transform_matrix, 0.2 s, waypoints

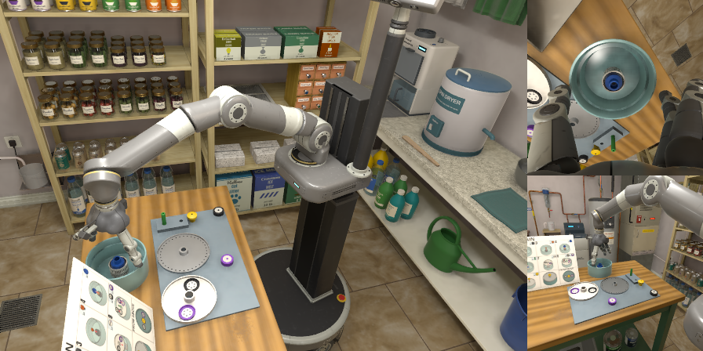R 797 45 117, 4 -3 -100, 55 -84 5, 152, tips 0 -91 177, 30 119 162, 0 90 178, -30 116 164. Base. Camera 846 909 987, -44 -68 -59, -86 50 7
matrix: 0.836 0.547 0.045 0.797 0.549 -0.835 -0.035 0.045 0.019 0.054 -0.998 0.117; gripper: 0.152; thumb: 0.000 -0.091 0.177; index: 0.030 0.119 0.162; middle: 0.000 0.090 0.178; ring: -0.030 0.116 0.164
base: 0.000 0.000 0.000

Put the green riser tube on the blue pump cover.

matrix: 0.836 0.547 0.045 0.796 0.549 -0.835 -0.034 0.045 0.019 0.053 -0.998 0.118; thumb: 0.000 -0.089 0.176; index: 0.030 0.125 0.157; middle: 0.000 0.086 0.178; ring: -0.030 0.124 0.157
